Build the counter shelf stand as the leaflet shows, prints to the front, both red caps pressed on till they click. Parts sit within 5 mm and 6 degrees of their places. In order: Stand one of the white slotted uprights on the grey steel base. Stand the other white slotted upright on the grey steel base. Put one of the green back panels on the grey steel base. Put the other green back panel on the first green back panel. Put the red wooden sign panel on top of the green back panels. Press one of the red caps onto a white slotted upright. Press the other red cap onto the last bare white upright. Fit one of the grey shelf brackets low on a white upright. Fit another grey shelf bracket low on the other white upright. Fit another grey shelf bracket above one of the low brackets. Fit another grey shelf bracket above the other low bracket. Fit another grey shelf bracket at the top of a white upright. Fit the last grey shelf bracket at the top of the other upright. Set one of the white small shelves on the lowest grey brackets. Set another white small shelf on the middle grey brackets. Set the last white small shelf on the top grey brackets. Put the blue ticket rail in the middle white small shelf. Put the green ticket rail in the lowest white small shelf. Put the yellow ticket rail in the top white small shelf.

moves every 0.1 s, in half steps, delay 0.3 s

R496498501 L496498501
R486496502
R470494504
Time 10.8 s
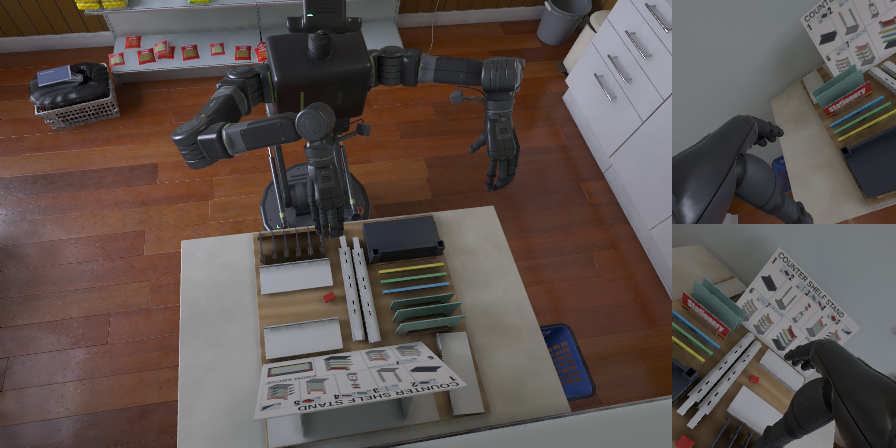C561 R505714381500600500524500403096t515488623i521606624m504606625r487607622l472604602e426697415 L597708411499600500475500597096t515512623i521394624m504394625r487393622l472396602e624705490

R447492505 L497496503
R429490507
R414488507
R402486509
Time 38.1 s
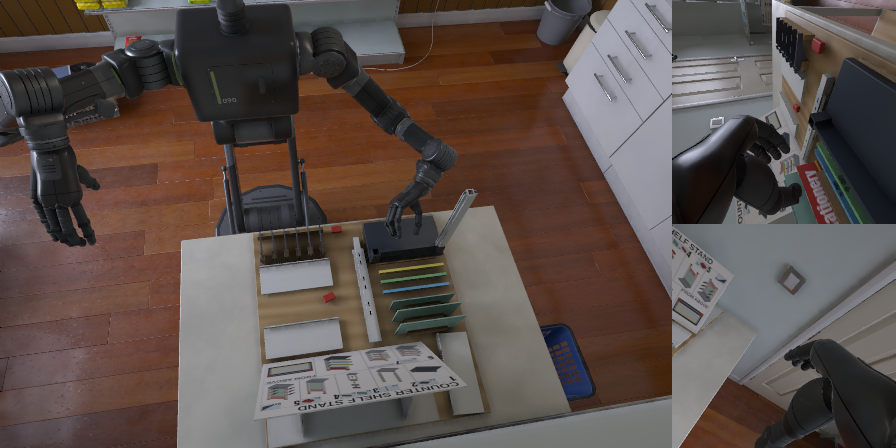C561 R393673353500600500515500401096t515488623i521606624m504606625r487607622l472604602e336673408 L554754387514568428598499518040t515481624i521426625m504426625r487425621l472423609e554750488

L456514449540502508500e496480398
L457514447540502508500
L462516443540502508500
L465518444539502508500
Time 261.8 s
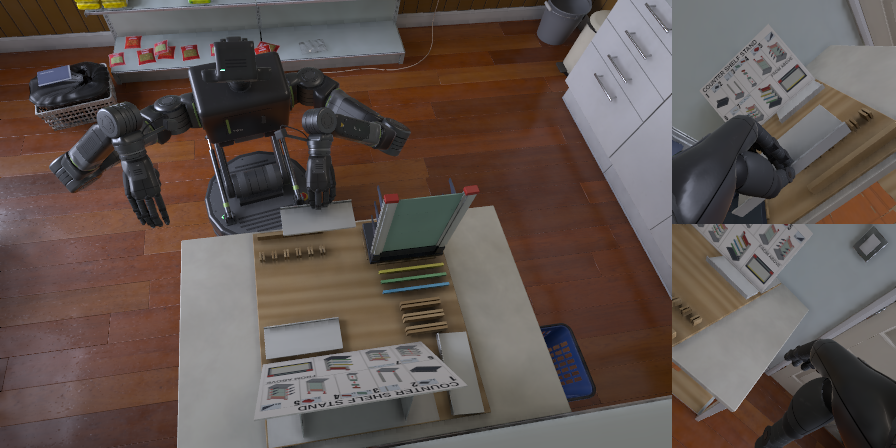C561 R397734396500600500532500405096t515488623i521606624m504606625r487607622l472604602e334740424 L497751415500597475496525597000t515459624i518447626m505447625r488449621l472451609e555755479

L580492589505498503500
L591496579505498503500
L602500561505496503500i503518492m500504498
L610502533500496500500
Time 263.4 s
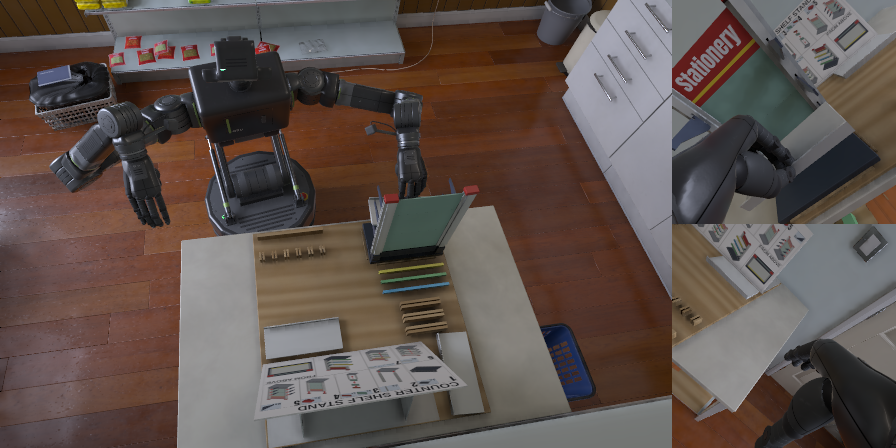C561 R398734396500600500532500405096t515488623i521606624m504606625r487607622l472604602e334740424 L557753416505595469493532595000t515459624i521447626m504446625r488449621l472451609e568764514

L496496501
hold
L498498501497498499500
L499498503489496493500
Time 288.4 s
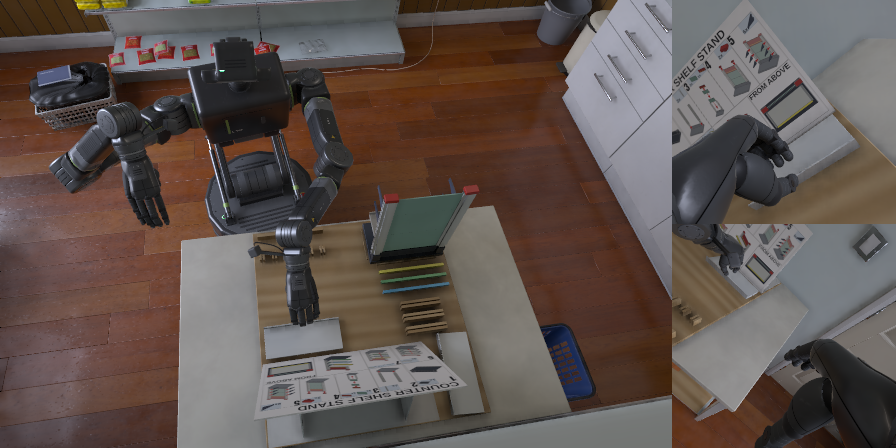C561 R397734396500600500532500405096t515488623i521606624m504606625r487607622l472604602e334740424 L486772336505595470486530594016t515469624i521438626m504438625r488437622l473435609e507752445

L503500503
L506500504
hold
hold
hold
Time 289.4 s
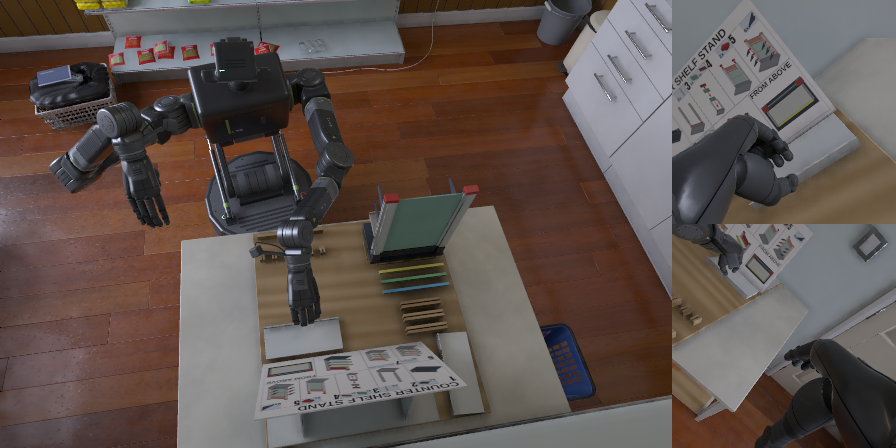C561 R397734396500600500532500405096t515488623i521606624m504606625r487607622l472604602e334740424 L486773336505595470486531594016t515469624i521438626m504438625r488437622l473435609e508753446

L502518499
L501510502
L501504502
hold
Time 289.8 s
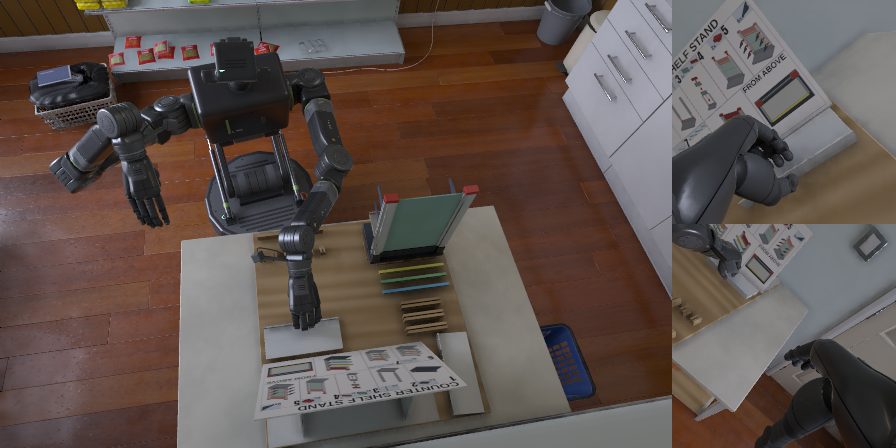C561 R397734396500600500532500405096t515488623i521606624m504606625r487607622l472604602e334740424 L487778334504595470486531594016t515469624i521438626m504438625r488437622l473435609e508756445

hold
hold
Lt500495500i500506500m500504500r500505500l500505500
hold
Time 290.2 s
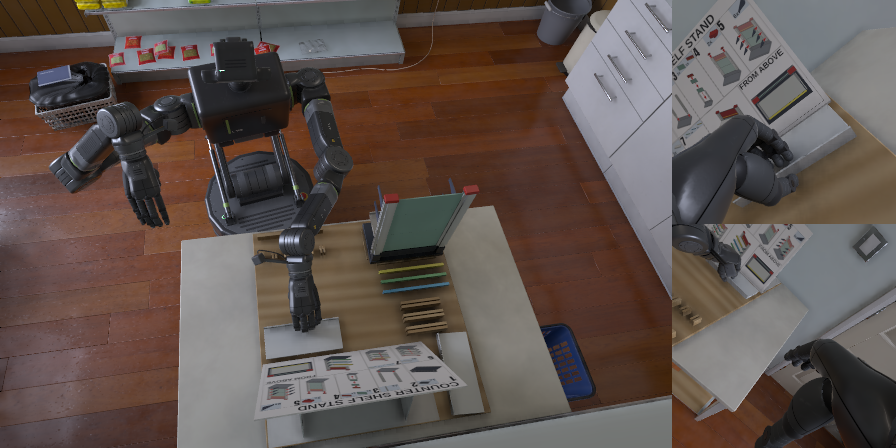C561 R397734396500600500532500405096t515488623i521606624m504606625r487607622l472604602e334740424 L487780334504595470486531594016t515469624i521438626m504438625r488437622l473435609e507757445

Lt500495500i500507499m500504500r500505500l500505500
Lt500495500i500507499m500504500r500505500l500506500
Lt500495500i500506500m500504500r500505500l500505500
Lt500495500i500499500m500504500r500505500l500505500
Lt500500499i500499499m500505500r500504500
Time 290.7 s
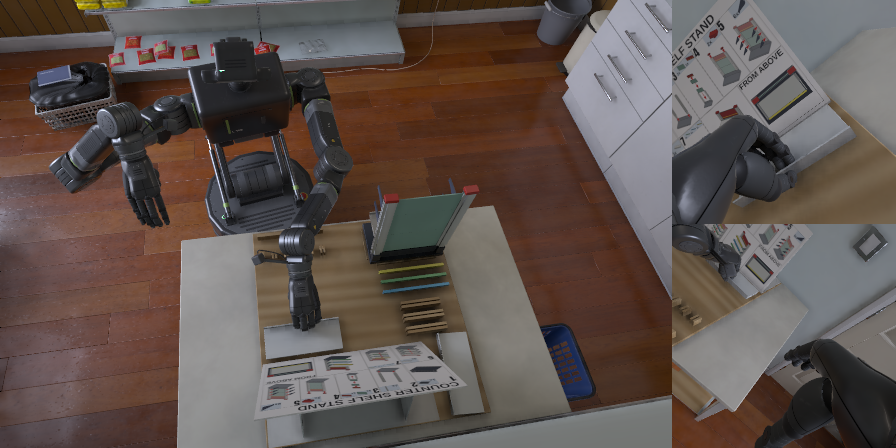C561 R397734396500600500532500405096t515488623i521606624m504606625r487607622l472604602e334740424 L486780334504595470486531594004t515463624i521445625m504443625r488443622l473442610e507757445

Lt500495498i500505498m500500499r500501499l500504500
Lt501486495i499510497m500502498r500503499l500504500
Lt502477492i499514496m500503498r500503499
Lt503475490i499514495m500505498r500503499
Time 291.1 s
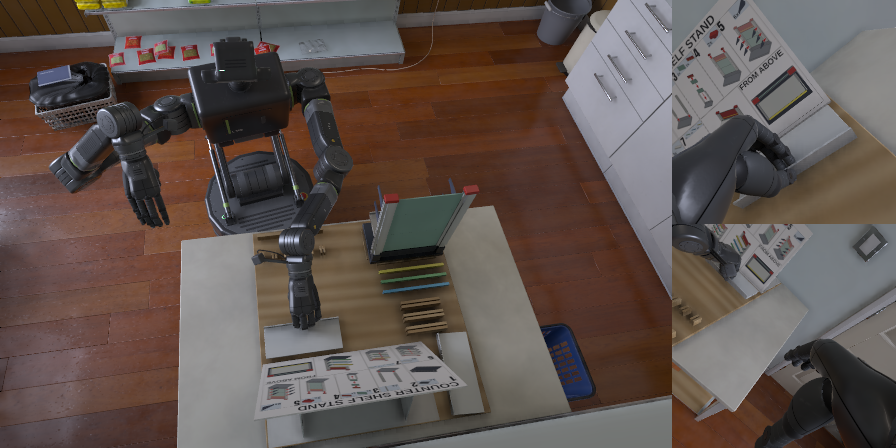C561 R397734396500600500532500405096t515488623i521606624m504606625r487607622l472604602e334740424 L486779334504595470486531594002t515463625i521446625m504446625r488447622l472447610e507756445

Lr501505498
Lt503477490
Li497514494
hold
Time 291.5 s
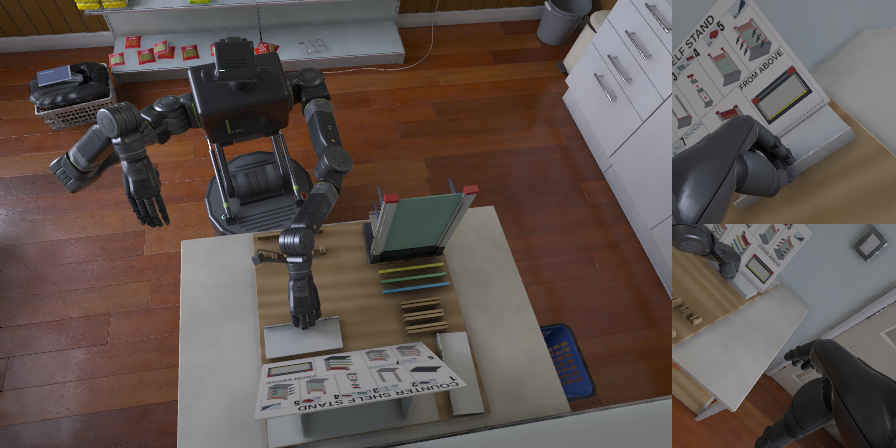C561 R397734396500600500532500405096t515488623i521606624m504606625r487607622l472604602e334740424 L486779334504595470486531594000t515460624i523448626m504446625r487447622l472450610e507756445

hold
L501494504
L502488506
L501478508
L499466511
R501496504 L500454513t502477490i497515493
L501446515
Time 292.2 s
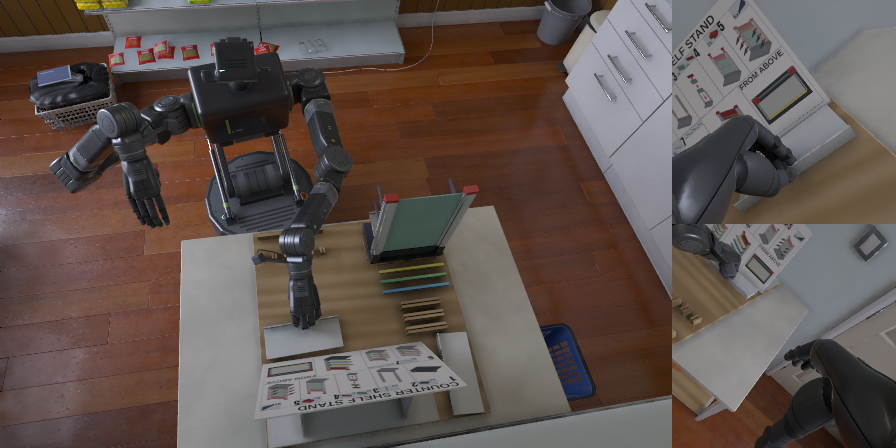C561 R397734396500600500532500405096t515488623i521606624m504606625r487607622l472604602e334740424 L487779334504595470486531594000t516460624i523448626m504447625r488448622l472450610e508756445

L501450523
L501458535501500502500e530486509
L504462558501502504500e554494518
L507462578504502505500e568502526
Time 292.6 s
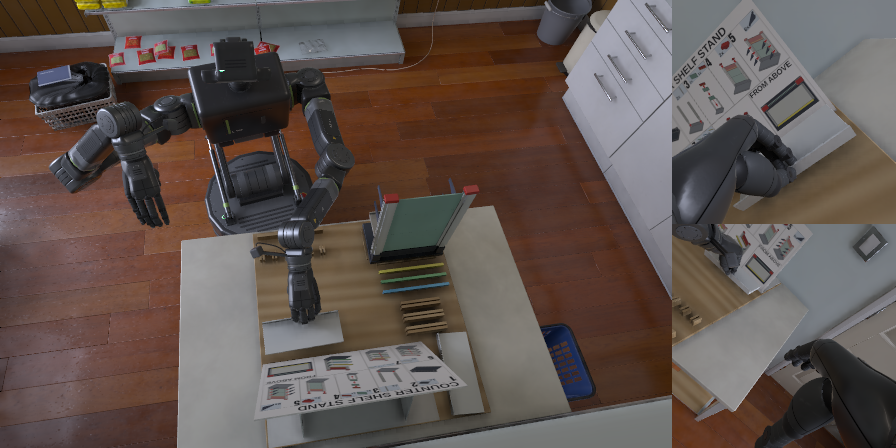C561 R397734396500600500532500405096t515488623i521606624m504606625r487607622l472604602e334740424 L486771336504595470486531594000t516460624i523448626m504447625r488448622l472450610e508753446

L509460598504502505500e576504534
L510464608504504505500i496516493e578504538
L514464613504504505500
L515468615504504507500
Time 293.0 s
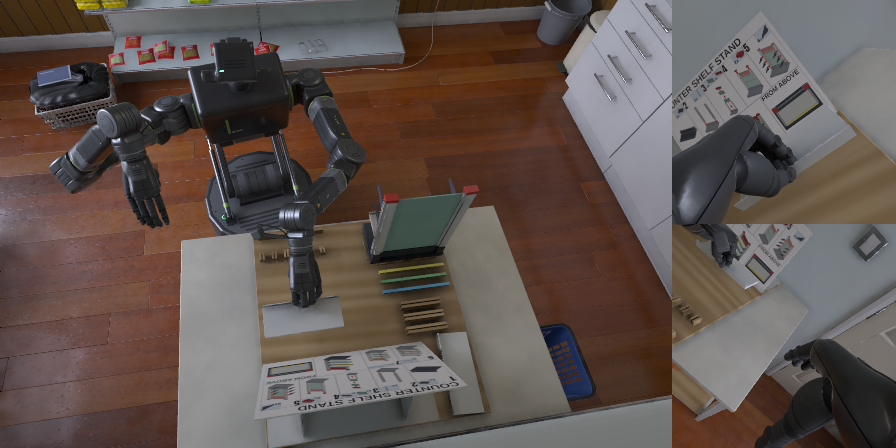C561 R397734396500600500532500405096t515488623i521606624m504606625r487607622l472604602e334740424 L487762348502596471486529594000t516460624i524448626m504447625r488448622l472450610e523752451

L515468617504504507500
L517470616504504505500
L519470616504504505500e556496549
L521470615504506505500e555494553
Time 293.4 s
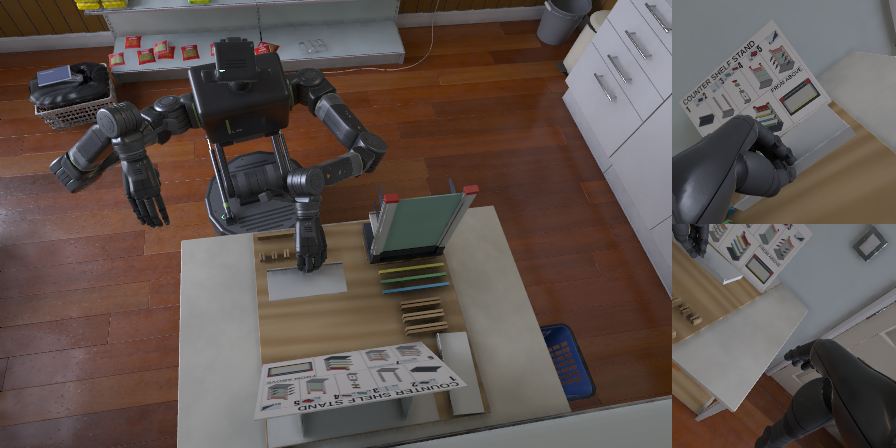C561 R397734396500600500532500405096t515488623i521606624m504606625r487607622l472604602e334740424 L489756371498596472487528595000t516460624i523448626m504447625r488448622l472450610e538753460

L526470616504506505500e555496558
L527472615501506504500e551498559
L529472615499506504500i496517492m501503498e548498564
L533470611499506504500
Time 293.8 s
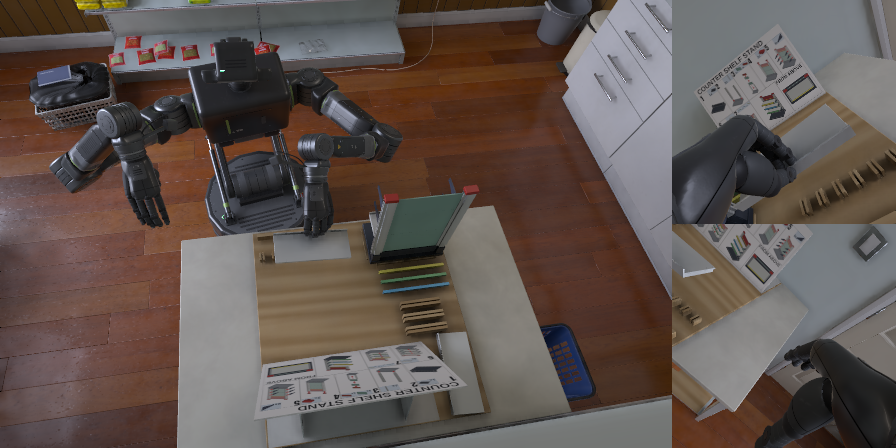C561 R397734396500600500532500405096t515488623i521606624m504606625r487607622l472604602e334740424 L493750394494596473489526596000t516460624i523448626m504447625r488448622l472450610e549752471

L537470612499506503500
L543472610499506503500
L548472606496506501500i495518492m500503499
L557470603496506501500
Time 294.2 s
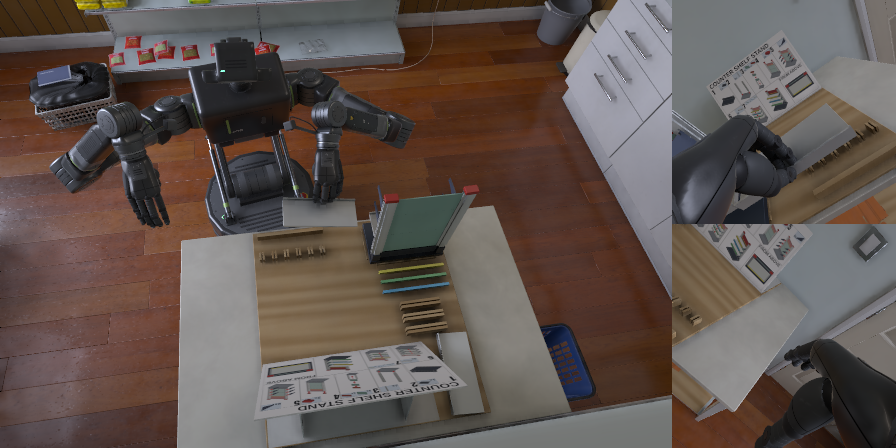C561 R397733396500600500532500405096t515488623i521606624m504606625r487607622l472604602e334740424 L499745416490596472492527596000t516461625i524448626m505447624r488448622l472450610e559752485

L569470593494506500500
L583470578491504497500i499517492
L597474550489500493500
L607478519489498491500i501515493e506506608
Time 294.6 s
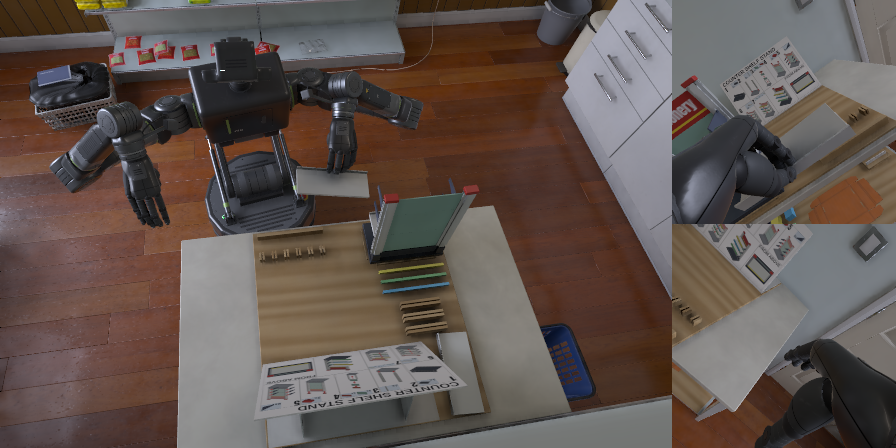C561 R397734396500600500532500405096t515488623i521606624m504606625r487607622l472604602e334740424 L509740437489595470495530595000t515460624i520448626m505447625r488449622l472450610e567753506

L606484484491496490500
L602490458490492489500
L593494438490492489500i499517493r500501499
L584496430490492489500
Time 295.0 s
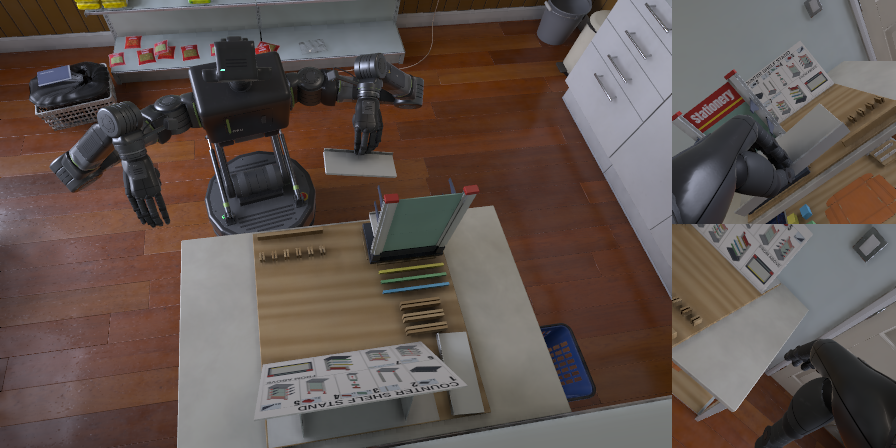C561 R398733397500600500532500405096t515488623i521606624m504606625r487607622l472604602e334740424 L529735444493593463497537593000t514460624i519447626m505447625r488450621l472450610e569755527

L570498426491492490500
L558500426491492492500
L541500432
L529500440496496495500
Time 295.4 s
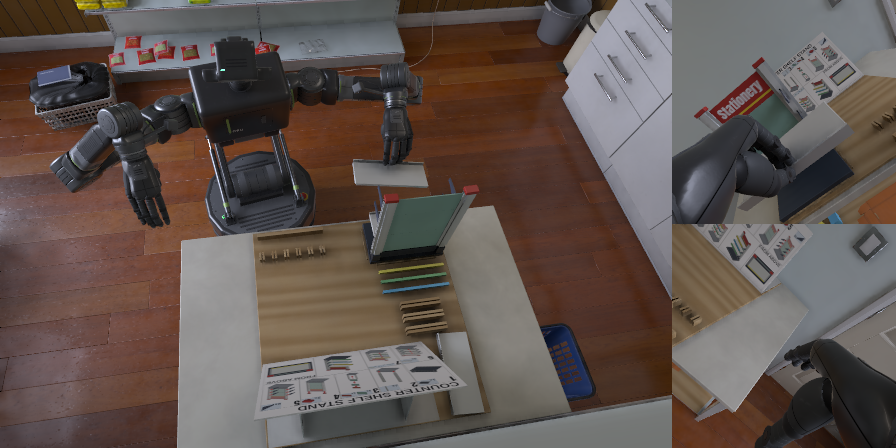C561 R398734396500600500532500405096t515488623i521606624m504606625r487607622l472604602e334740424 L546734434501591458495542590000t515460624i521448626m505447625r488449621l472450610e569757525

L514498453
L506498468
L501498483
hold
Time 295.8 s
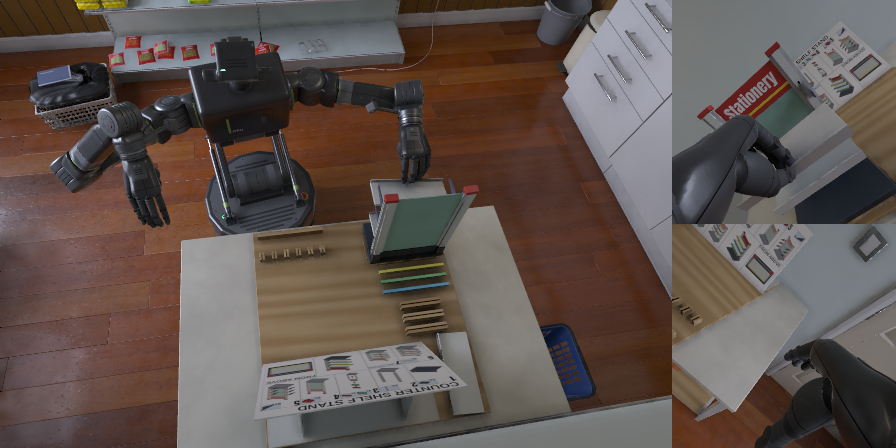C561 R398734396500600500532500405096t515488623i521606624m504606625r487607622l472604602e334740424 L557735418506589455494546589000t515460624i521448626m505447625r488449621l472450610e569759513

hold
L499496503t504478491i499518492r500501500
hold
hold
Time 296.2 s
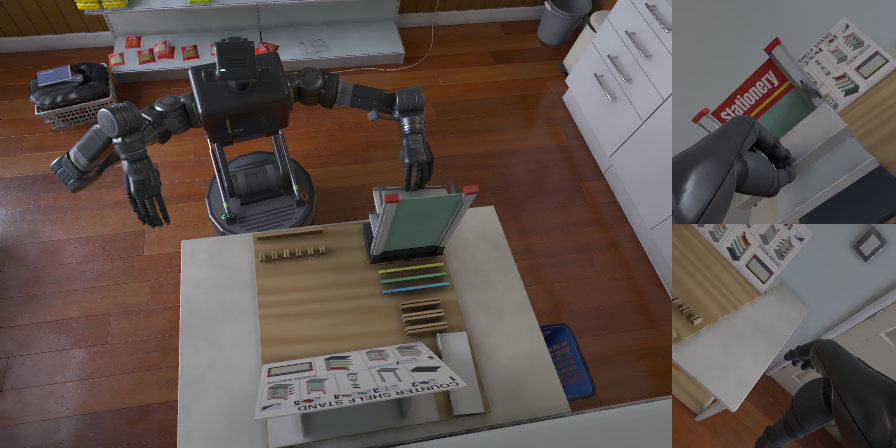C561 R398733396500600500532500405096t515488623i521606624m504606625r487607622l472604602e334740424 L557735415507589454494546589000t515460624i521448626m505447625r488449621l472450610e568759511

Li502516493
L496496501
hold
hold
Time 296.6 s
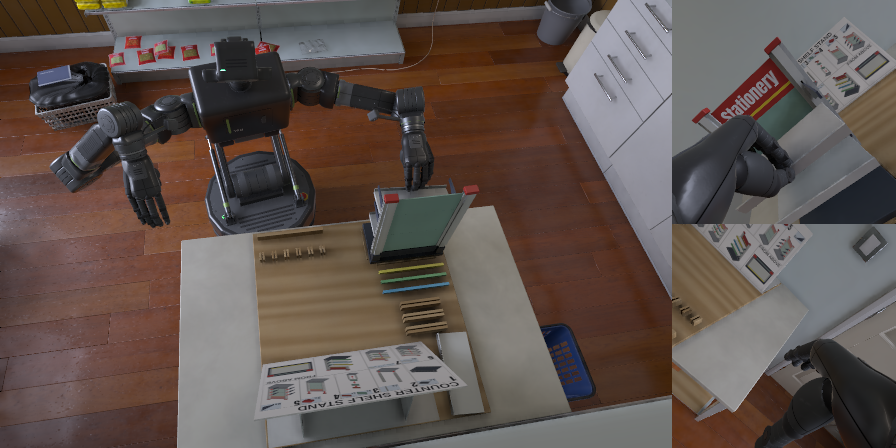C561 R398734396500600500532500405096t515488623i521606624m504606625r487607622l472604602e334740424 L557735415507589454494546588000t514460624i517448626m505447625r487449621l472450610e568759511

Li501517492
hold
hold
L496494499500494494500
